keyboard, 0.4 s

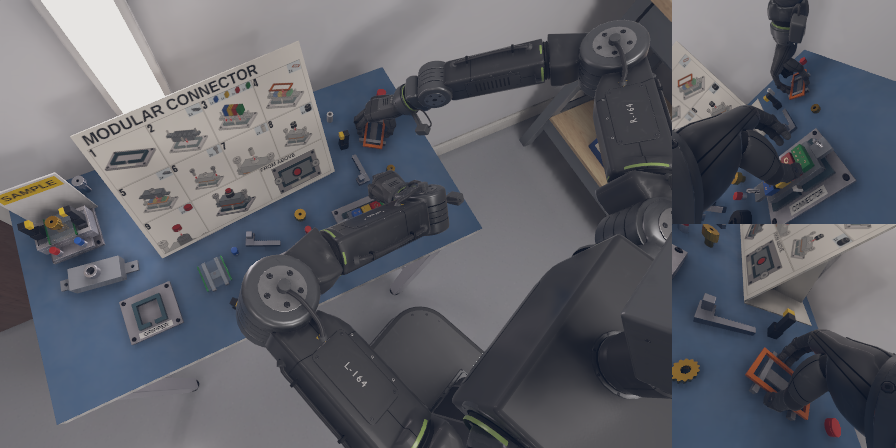R 125 841 549, 0 100 0, -99 0 14, 46, tips 12 10 105, 20 69 106, 5 68 105, -8 34 56, -18 33 50. L 141 785 352, 1 100 2, 44 1 -90, 34, tips 13 -16 104, 20 -63 105, 5 -63 105, -8 -34 49, -18 -34 44. Base. Camera 1711, 4 94 35, 100 -4 0

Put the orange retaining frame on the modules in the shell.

R> x17 thumb 0 1 0 index 0 -2 0 middle 0 -1 0 L> a53 r44 s35 q6 z19 thumb 0 7 0 index 0 -6 0 middle 0 -7 0 ring 0 0 5 little 0 1 5
